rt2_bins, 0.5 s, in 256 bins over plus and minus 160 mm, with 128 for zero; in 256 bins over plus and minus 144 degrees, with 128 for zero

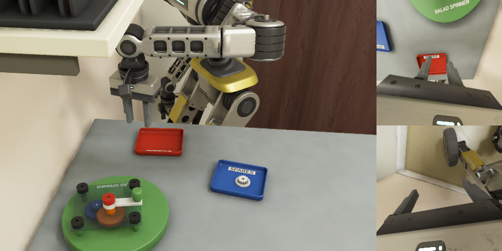R 42 -271 459, 0 0 -100, 0 100 0, 110. L 402 364 981, -2 -1 -100, 68 -73 0, 38. Base. Camera 661 1136 1532, -37 -73 -58, -89 45 0

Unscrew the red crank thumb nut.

0 128 128 128 128 128 128 0 170 173 135 126 130 177 167 128 128 128
